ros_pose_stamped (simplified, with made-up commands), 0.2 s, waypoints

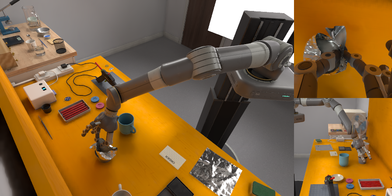R 303 -747 91, 37 -31 -88, -64 -77 0, 0, tips 0 -16 177, 30 95 176, 0 6 179, -30 97 176. Camera 801 -514 889, -73 -1 -68, -6 100 5
pose: {position: {x: 0.3027, y: -0.7469, z: 0.0915}, orientation: {x: 0.911, y: -0.330, z: 0.233, w: 0.084}}
gripper: {position: 0.0000}
thumb: {thumb_x: 0.0000, thumb_y: -0.0161, thumb_z: 0.1766}
index: {index_x: 0.0303, index_y: 0.0948, index_z: 0.1759}
middle: {middle_x: 0.0000, middle_y: 0.0056, middle_z: 0.1793}
ring: {ring_x: -0.0303, ring_y: 0.0965, ring_z: 0.1757}

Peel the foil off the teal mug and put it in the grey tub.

pose: {position: {x: 0.3022, y: -0.7470, z: 0.0921}, orientation: {x: 0.911, y: -0.330, z: 0.233, w: 0.085}}
thumb: {thumb_x: 0.0000, thumb_y: -0.0076, thumb_z: 0.1732}
index: {index_x: 0.0303, index_y: 0.0945, index_z: 0.1758}
middle: {middle_x: 0.0000, middle_y: -0.0064, middle_z: 0.1738}
ring: {ring_x: -0.0303, ring_y: 0.0941, ring_z: 0.1768}
